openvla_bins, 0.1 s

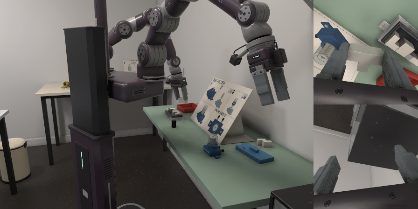R 300 -17 609, 23 97 -7, 72 -12 68, 94. L 150 -41 1456, 23 93 29, -61 -9 79, 57. Base. Camera 1284, -1 -97 -25

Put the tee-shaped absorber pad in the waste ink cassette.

128 128 128 128 128 128 255 119 135 145 130 144 145 146 128 128 128
